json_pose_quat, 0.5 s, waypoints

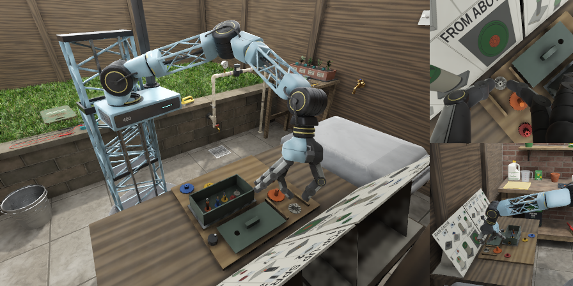R 876 153 945, 23 -30 -92, -82 -57 -2, 22, tips 0 -25 175, 30 123 159, 0 21 177, -30 123 159. Camera 1068 -360 1434, -63 57 -52, 69 73 -3
{"arm": {"position": [0.876, 0.153, 0.945], "rotation": [0.081, 0.868, -0.458, 0.176], "gripper": 0.022, "thumb": [0.000, -0.025, 0.175], "index": [0.030, 0.123, 0.159], "middle": [0.000, 0.021, 0.177], "ring": [-0.030, 0.123, 0.159]}}

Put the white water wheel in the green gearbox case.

{"arm": {"position": [0.872, 0.156, 0.922], "rotation": [0.081, 0.868, -0.456, 0.176], "gripper": 0.025, "thumb": [0.000, -0.025, 0.176], "index": [0.030, 0.124, 0.157], "middle": [0.000, 0.023, 0.178], "ring": [-0.030, 0.124, 0.157]}}
